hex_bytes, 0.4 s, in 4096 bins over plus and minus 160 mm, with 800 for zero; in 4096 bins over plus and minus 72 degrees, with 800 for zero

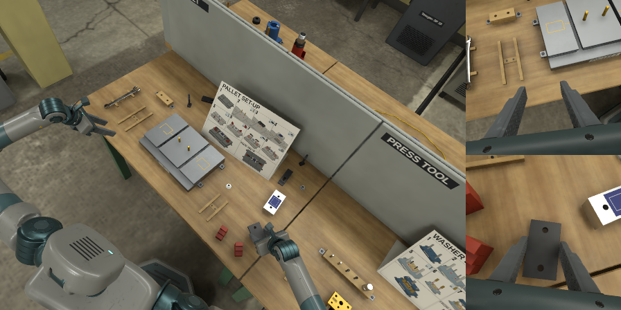R 237 1221 323, -20 87 46, 92 0 39, 56. L -425 1056 713, 41 85 34, 65 0 -76, 60. Base. Camera 1239, 9 86 50, 99 -10 0

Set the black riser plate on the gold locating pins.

90A7E870C80F8007EAA4F80080080080080080088C800800800
